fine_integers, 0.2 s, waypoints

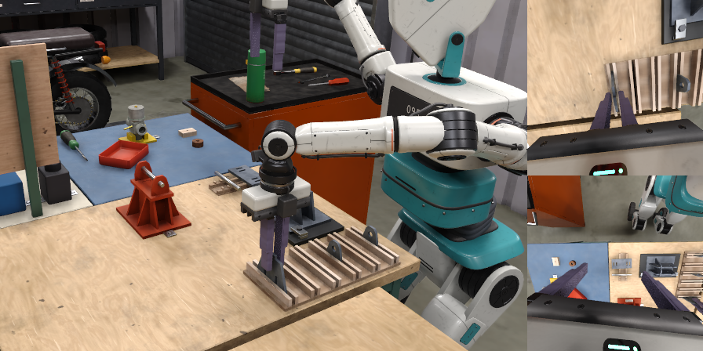R 377 -341 1178, 0 0 -100, 0 100 0, 128. L 596 178 917, 0 0 -100, -99 -16 0, 18. Camera 1067 1069 1583, -40 -81 -43, -90 43 4
37653,-34097,117844,0,-31415,-11,12800,59647,17791,91747,-23846,20385,-14,1783

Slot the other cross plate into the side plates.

37649,-34119,117839,-27,-31415,-11,12800,59646,17790,91846,-23847,20388,-25,0
